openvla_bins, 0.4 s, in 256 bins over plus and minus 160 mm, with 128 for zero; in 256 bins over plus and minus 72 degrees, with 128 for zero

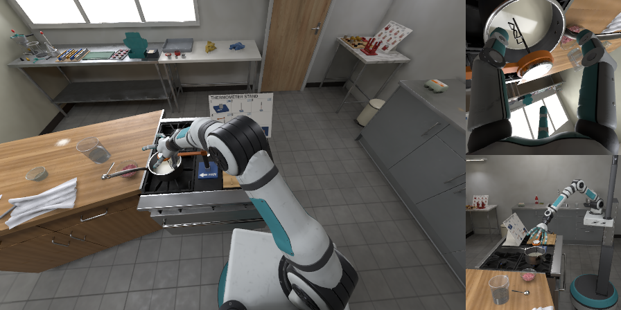R -369 -20 875, -62 17 77, -64 -68 -36, 158, tips 0 -90 147, 83 -27 147, 50 69 148, -50 69 148, -84 -28 147. Base. Head 8 52. Camera 907, 0 -61 -79

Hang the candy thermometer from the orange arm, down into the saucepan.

145 109 79 128 128 128 255 128 128 128 128 128 128 128 128 128 128 128 128 128 128 128 128 128 128 128 128
